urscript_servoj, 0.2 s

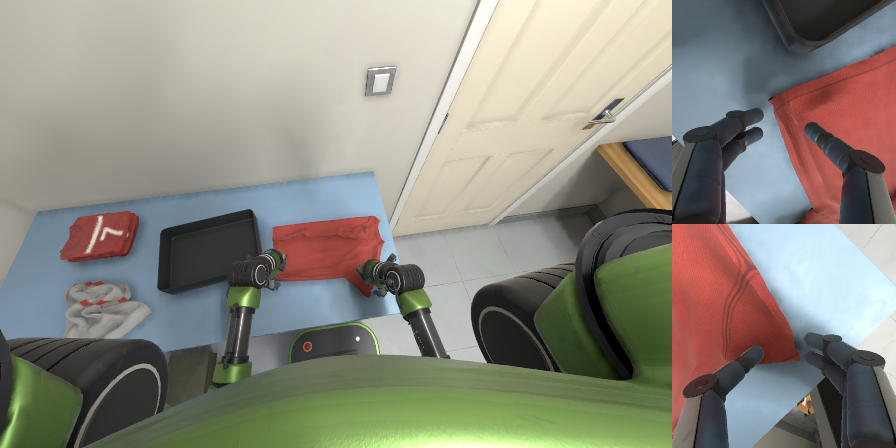R joints -7 -35 125 -155 58 -41, 289 -157 869, 0 0 -100, -77 -64 0, 45, tips 0 -31 145, 12 30 146, -12 30 147. L joints -9 -24 119 15 -57 156, 363 152 869, 0 0 -100, 88 -48 0, 45, tips 0 31 145, 12 -30 147, -12 -30 146. Torso joints 716. Base. Head -8 62. Camera 94 -9 1703, 46 -7 -88, -14 -99 0
servoj([-0.1170, -0.6175, 2.1866, -2.7096, 1.0036, -0.7092]) # right
rq_move(165) # right
set_thumb([0.000, -0.031, 0.145]) # right
set_index([0.012, 0.030, 0.146]) # right
set_middle([-0.012, 0.030, 0.147]) # right
servoj([-0.1544, -0.4267, 2.0812, 0.2626, -1.0034, 2.7302]) # left
rq_move(165) # left
set_thumb([0.000, 0.031, 0.145]) # left
set_index([0.012, -0.030, 0.147]) # left
set_middle([-0.012, -0.030, 0.146]) # left
set_torso([0.716])
set_base([0.000, 0.000, 0.0000])
set_head([-0.1415, 1.0826])

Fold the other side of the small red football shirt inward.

servoj([-0.1124, -0.6099, 2.1290, -2.6873, 0.9618, -0.7472]) # right
set_index([0.012, 0.031, 0.146]) # right
set_middle([-0.012, 0.031, 0.147]) # right
servoj([-0.1564, -0.4230, 2.0185, 0.2650, -0.9435, 2.7269]) # left
set_index([0.012, -0.031, 0.147]) # left
set_middle([-0.012, -0.031, 0.147]) # left
set_base([0.000, 0.000, -0.0003])
